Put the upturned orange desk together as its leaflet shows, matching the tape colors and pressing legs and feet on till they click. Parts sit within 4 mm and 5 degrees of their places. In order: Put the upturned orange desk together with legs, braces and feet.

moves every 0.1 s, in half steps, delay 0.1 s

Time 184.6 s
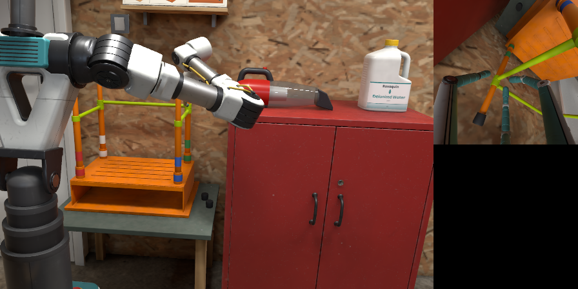C516 R470568633484576563402496480039t500453700i513508700m486508700e518551509

R533628456503514499500
R525636455503516499500
R518640455503516499500
R516642455503516497500
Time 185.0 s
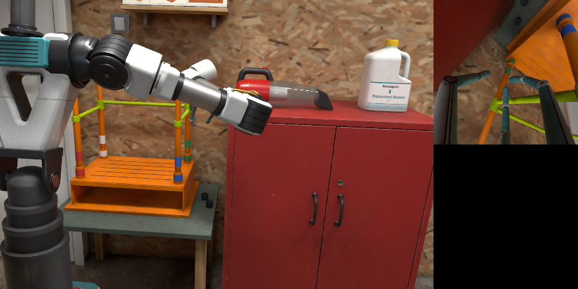C516 R479590625489575565401497488039t500453700i513508700m486508700e522552495

R517642455503516497500
R517644455503516497500
R516642455503518497500
R516642455503518497500
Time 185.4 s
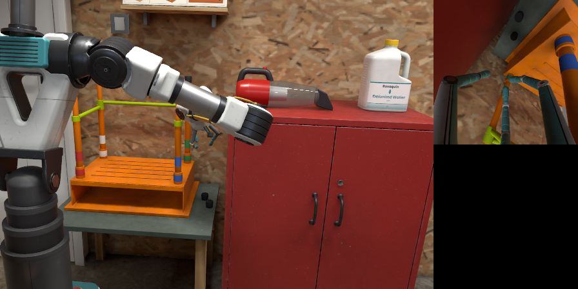C516 R482612619496575566400498496039t500453700i513508700m486508700e521558486

R516642455503518497500
R518642455503518497500
R518642457503516499500
R517630461503514499500
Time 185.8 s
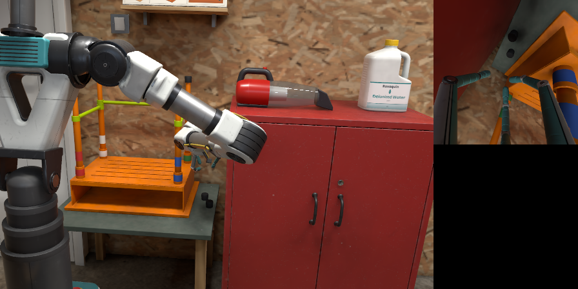C516 R486635612503574567400499506039t500453700i513508700m486508700e516569479

R512616470501512498500
R507592483
R504570495
R502542501
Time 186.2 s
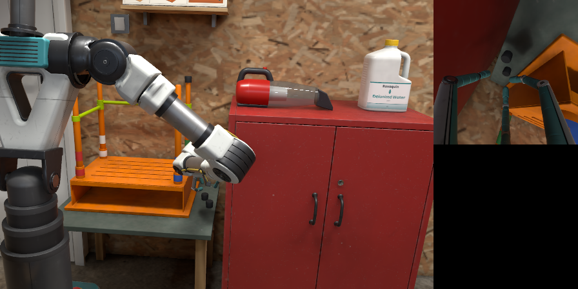C516 R489653608508573568401500512039t500453700i513508700m486508700e508579474

hold
hold
hold
hold
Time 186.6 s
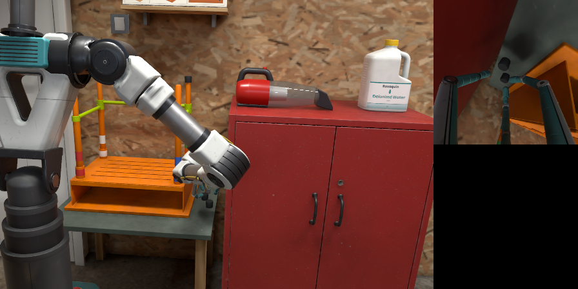C516 R489660608509573567401500513039t500453700i513508700m486508700e506582474

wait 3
R498496499
R499496502
hold
R500496500
hold
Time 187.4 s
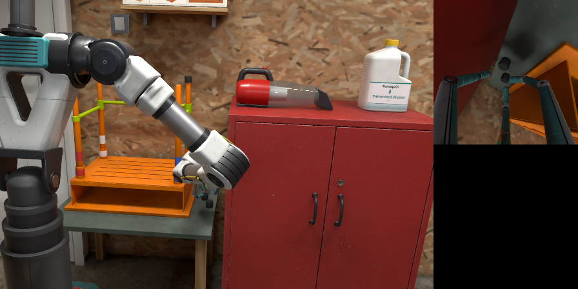C516 R489660608509573567401500513039t500453700i513508700m486508700e506582474

hold
R502510501
R505526504502502501500
R506546508
R508556509
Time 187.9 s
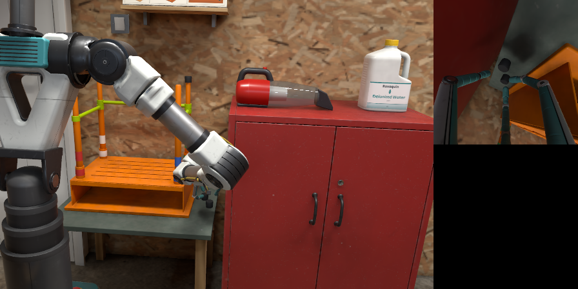C516 R490662609509573568401500514039t500453700i513508700m486508700e505583475

R505554510
R504546508
R500532506
R499522504
